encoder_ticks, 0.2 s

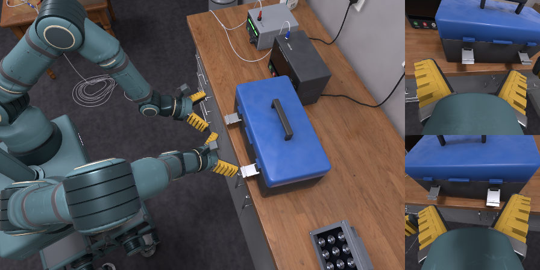R joints 22 32 13 133 5 -49 -31, 575 -244 166, 88 -4 -47, -5 -100 0, 87. L joints -36 55 -19 118 -1 -51 -2, 605 -71 149, 84 -40 -38, -43 -90 0, 87. Torso joints 165. Camera 346 -543 955, 22 43 -87, 87 -49 -3
2304,2411,2193,3559,2107,1489,1694,87,1634,2670,1826,3390,2039,1473,2022,87,165

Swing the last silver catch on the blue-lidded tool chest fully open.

done
